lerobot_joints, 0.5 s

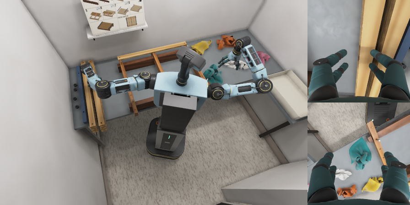R joints 144 80 -116 116 -69 110 128, 362 -349 316, 0 0 -100, 0 100 0, 112, tips 19 -66 131, 19 66 131, -19 66 131, -19 -66 131. L joints 76 128 -95 88 100 -74 -100, 132 683 103, 1 -1 -100, -53 85 -1, 52, tips 19 34 131, 19 -34 131, -19 -34 131, -19 34 131. Torso joints 681. Base. Camera -550 83 1245, 47 7 -88, 17 -98 2
{"right_j1.pos": 143.9, "right_j2.pos": 80.2, "right_j3.pos": -115.7, "right_j4.pos": 116.4, "right_j5.pos": -69.5, "right_j6.pos": 110.4, "right_j7.pos": 127.9, "right_grip.pos": 100, "right_thumb_x.pos": 18.6, "right_thumb_y.pos": -65.9, "right_thumb_z.pos": 131.2, "right_index_x.pos": 18.6, "right_index_y.pos": 65.7, "right_index_z.pos": 131.2, "right_middle_x.pos": -18.6, "right_middle_y.pos": 65.7, "right_middle_z.pos": 131.2, "right_ring_x.pos": -18.6, "right_ring_y.pos": -65.7, "right_ring_z.pos": 131.2, "left_j1.pos": 75.5, "left_j2.pos": 127.8, "left_j3.pos": -94.9, "left_j4.pos": 88.3, "left_j5.pos": 100.4, "left_j6.pos": -74.0, "left_j7.pos": -99.6, "left_grip.pos": 47, "left_thumb_x.pos": 18.7, "left_thumb_y.pos": 33.9, "left_thumb_z.pos": 131.0, "left_index_x.pos": 18.6, "left_index_y.pos": -34.4, "left_index_z.pos": 130.9, "left_middle_x.pos": -18.6, "left_middle_y.pos": -34.1, "left_middle_z.pos": 131.0, "left_ring_x.pos": -18.6, "left_ring_y.pos": 34.0, "left_ring_z.pos": 130.8, "t1.pos": 680.6, "forward.pos": 0.0, "left.pos": 0.0, "turn_left.pos": 0.0}

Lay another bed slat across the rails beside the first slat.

{"right_j1.pos": 143.9, "right_j2.pos": 80.2, "right_j3.pos": -115.7, "right_j4.pos": 116.4, "right_j5.pos": -69.5, "right_j6.pos": 110.4, "right_j7.pos": 128.0, "right_grip.pos": 100, "right_thumb_x.pos": 18.6, "right_thumb_y.pos": -65.8, "right_thumb_z.pos": 131.2, "right_index_x.pos": 18.6, "right_index_y.pos": 65.7, "right_index_z.pos": 131.2, "right_middle_x.pos": -18.6, "right_middle_y.pos": 65.7, "right_middle_z.pos": 131.2, "right_ring_x.pos": -18.6, "right_ring_y.pos": -65.7, "right_ring_z.pos": 131.2, "left_j1.pos": 77.0, "left_j2.pos": 126.2, "left_j3.pos": -99.0, "left_j4.pos": 82.2, "left_j5.pos": 100.8, "left_j6.pos": -71.8, "left_j7.pos": -108.2, "left_grip.pos": 47, "left_thumb_x.pos": 18.8, "left_thumb_y.pos": 34.0, "left_thumb_z.pos": 131.0, "left_index_x.pos": 18.6, "left_index_y.pos": -34.4, "left_index_z.pos": 130.8, "left_middle_x.pos": -18.6, "left_middle_y.pos": -34.1, "left_middle_z.pos": 130.1, "left_ring_x.pos": -18.6, "left_ring_y.pos": 34.4, "left_ring_z.pos": 130.8, "t1.pos": 680.6, "forward.pos": 0.0, "left.pos": 0.0, "turn_left.pos": 0.0}
